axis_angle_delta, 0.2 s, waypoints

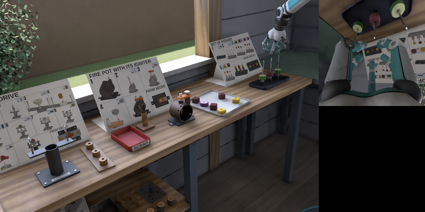R 591 -521 213, 28 -27 -92, 95 -3 30, 50, tips 0 -33 147, 31 -10 147, 20 27 146, -19 27 147, -32 -10 147. Base. Camera 47 1325 665, 57 -72 -40, -80 -59 -7

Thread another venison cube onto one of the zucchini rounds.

position: 1.7 4.9 -0.1; rotation: -0.58 -0.74 0.33 9.0; gripper: 5.0; thumb: 0.0 0.0 0.0; index: 0.0 0.0 0.0; middle: 0.0 0.0 0.0; ring: 0.0 0.0 0.0; little: 0.0 0.0 0.0
base: 0.0 0.0 0.0
